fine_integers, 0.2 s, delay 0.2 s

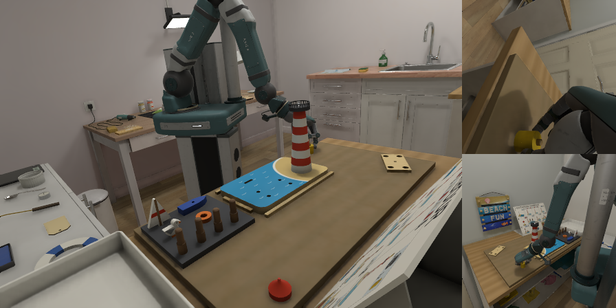R 57 477 902, 41 29 -87, -58 81 0, 12, tips 15 27 124, 15 64 125, 6 44 72. Base. Camera 1003 603 1239, -86 -39 -34, -37 92 -12
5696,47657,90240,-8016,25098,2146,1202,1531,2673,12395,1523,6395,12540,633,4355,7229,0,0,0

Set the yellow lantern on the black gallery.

7619,47636,95669,-7515,25212,2026,0,1639,3771,12136,1729,5325,12257,636,4354,6831,23,1,-1
